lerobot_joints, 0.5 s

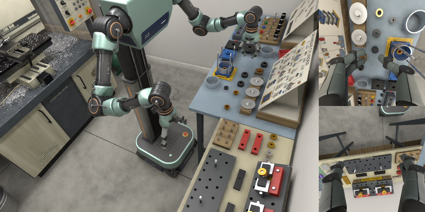R joints 7 41 118 46 -111 -70, 437 -362 1098, 12 2 -99, 0 100 2, 126, tips 0 -75 146, 12 74 147, -12 74 147. L joints 17 22 100 24 -113 11, 499 343 1050, 6 -2 -100, -99 -11 -6, 28, tips 0 23 145, 12 -22 146, -12 -22 146. Torso joints 892. Base. Camera 783 -760 1866, -47 48 -74, 81 57 -15
{"right_j1.pos": 6.8, "right_j2.pos": 40.8, "right_j3.pos": 118.2, "right_j4.pos": 45.7, "right_j5.pos": -110.5, "right_j6.pos": -70.2, "right_grip.pos": 100, "right_thumb_x.pos": 0.0, "right_thumb_y.pos": -74.9, "right_thumb_z.pos": 145.6, "right_index_x.pos": 11.5, "right_index_y.pos": 73.6, "right_index_z.pos": 146.7, "right_middle_x.pos": -11.5, "right_middle_y.pos": 73.6, "right_middle_z.pos": 146.7, "left_j1.pos": 17.4, "left_j2.pos": 21.8, "left_j3.pos": 100.2, "left_j4.pos": 24.1, "left_j5.pos": -113.0, "left_j6.pos": 10.7, "left_grip.pos": 22, "left_thumb_x.pos": 0.0, "left_thumb_y.pos": 22.9, "left_thumb_z.pos": 144.7, "left_index_x.pos": 11.5, "left_index_y.pos": -22.3, "left_index_z.pos": 145.9, "left_middle_x.pos": -11.5, "left_middle_y.pos": -22.3, "left_middle_z.pos": 146.1, "t1.pos": 892.3, "forward.pos": 0.0, "left.pos": 0.0, "turn_left.pos": 0.0}

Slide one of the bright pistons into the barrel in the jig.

{"right_j1.pos": 6.6, "right_j2.pos": 41.1, "right_j3.pos": 118.4, "right_j4.pos": 46.0, "right_j5.pos": -110.3, "right_j6.pos": -70.0, "right_grip.pos": 100, "right_thumb_x.pos": 0.0, "right_thumb_y.pos": -74.9, "right_thumb_z.pos": 145.6, "right_index_x.pos": 11.5, "right_index_y.pos": 73.6, "right_index_z.pos": 146.8, "right_middle_x.pos": -11.5, "right_middle_y.pos": 73.6, "right_middle_z.pos": 146.8, "left_j1.pos": 30.4, "left_j2.pos": 11.3, "left_j3.pos": 66.9, "left_j4.pos": 9.7, "left_j5.pos": -97.7, "left_j6.pos": 1.7, "left_grip.pos": 27, "left_thumb_x.pos": 0.0, "left_thumb_y.pos": 25.7, "left_thumb_z.pos": 145.5, "left_index_x.pos": 11.5, "left_index_y.pos": -24.6, "left_index_z.pos": 146.7, "left_middle_x.pos": -11.5, "left_middle_y.pos": -24.5, "left_middle_z.pos": 146.8, "t1.pos": 892.3, "forward.pos": -0.2, "left.pos": 0.2, "turn_left.pos": 0.0}
